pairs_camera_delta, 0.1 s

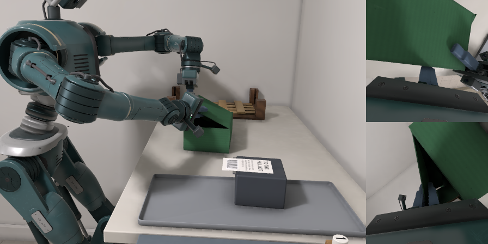R 62 -34 1161, 53 -3 85, -43 85 30, 9. L 21 -49 1217, -4 100 1, -10 1 -99, 0. Base. Camera 410, 2 -96 -28

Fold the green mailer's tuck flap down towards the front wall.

R: position x=-4 y=-1 z=+2 rotation rx=+0.2 ry=-0.5 rz=-0.4 grip=-8 | L: position x=-1 y=-16 z=-6 rotation rx=+0.0 ry=+2.2 rz=+0.6 | base forward=+0 left=+0 turn_left=+0.0
